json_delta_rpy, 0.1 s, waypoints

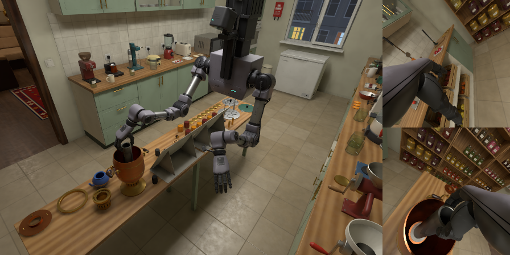R 694 -262 342, -1 1 -100, 98 -21 -1, 47, tips 15 14 124, 23 76 125, 5 77 125, -12 43 55, -28 40 51. L 539 286 319, 4 25 -97, -83 -53 -17, 96, tips 15 12 123, 26 -105 124, 5 -106 125, -16 -106 122, -40 -102 103. Base. Camera 1188 607 1117, -65 -52 -55, -64 77 4

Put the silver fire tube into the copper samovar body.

{"right": {"position": {"x": -0.3, "y": 0.7, "z": 1.4}, "rotation": {"roll": -0.4, "pitch": 0.2, "yaw": -24.5}, "grip": 0.34, "thumb": {"thumb_x": 3.8, "thumb_y": 30.6, "thumb_z": -7.0}, "index": {"index_x": -1.0, "index_y": -14.5, "index_z": -3.0}, "middle": {"middle_x": 0.0, "middle_y": -14.0, "middle_z": -4.0}, "ring": {"ring_x": 0.2, "ring_y": -0.9, "ring_z": -0.1}, "little": {"little_x": 0.4, "little_y": -0.8, "little_z": -0.1}}, "left": {"position": {"x": 0.3, "y": 0.0, "z": 0.2}, "rotation": {"roll": -0.4, "pitch": 0.0, "yaw": -0.4}}, "base": {"forward": 0.6, "left": 0.0, "turn_left": 0.0}}
